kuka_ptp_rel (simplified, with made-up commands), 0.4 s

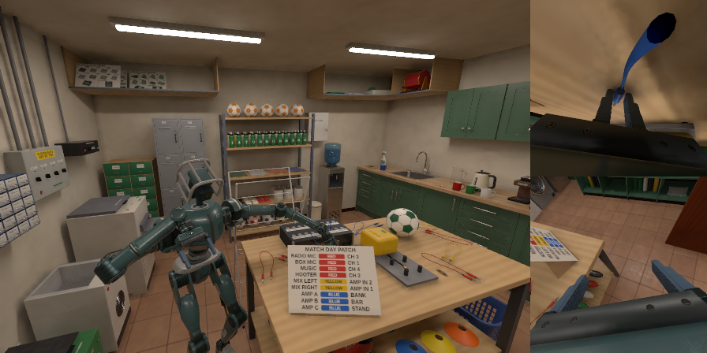R joints 96 56 -53 134 -102 102 -114, 412 -199 333, 72 7 -69, 10 -100 -1, 110. L joints 83 64 -107 46 -72 38 -6, 575 648 16, 53 16 -83, -28 96 0, 20. Torso joints 388. Base. Camera 1167 -554 862, -71 67 -23, 69 72 -1

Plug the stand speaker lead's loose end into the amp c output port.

L: PTP_REL {A1 0.42, A2 0.25, A3 -0.15, A4 0.47, A5 -0.40, A6 0.16, A7 0.40}
L: GRIP(0.0)
